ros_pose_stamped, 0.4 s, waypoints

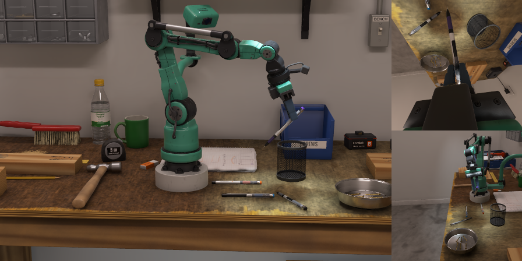R 290 -46 1088, 34 15 -93, -20 98 8, 9. Camera 167 -1687 1456, -7 97 -24, 100 7 -1
pose: {position: {x: 0.2905, y: -0.0463, z: 1.0876}, orientation: {x: -0.089, y: 0.978, z: 0.058, w: 0.182}}
gripper: {position: 0.0094}

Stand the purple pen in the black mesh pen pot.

pose: {position: {x: 0.3165, y: 0.0513, z: 1.1331}, orientation: {x: -0.156, y: 0.920, z: 0.079, w: 0.350}}
gripper: {position: 0.0000}
